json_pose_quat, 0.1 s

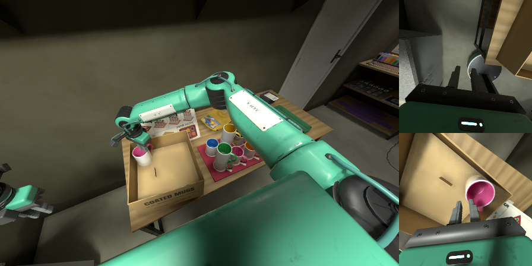R 593 86 244, 0 0 -100, 74 68 0, 17. L 408 405 311, 0 0 -100, 1 -100 0, 26. Base. Head -22 48. Camera 129 -27 798, 62 -25 -74, -37 -93 0
{"right": {"position": [0.593, 0.086, 0.244], "rotation": [0.001, -0.403, -0.915, 0.002], "gripper": 0.017}, "left": {"position": [0.408, 0.405, 0.311], "rotation": [0.001, 1.000, 0.005, -0.002], "gripper": 0.026}, "base": [0.000, 0.000, 0.000], "head": [-0.383, 0.838]}

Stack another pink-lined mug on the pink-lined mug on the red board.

{"right": {"position": [0.594, 0.090, 0.244], "rotation": [0.001, -0.387, -0.922, 0.001]}}
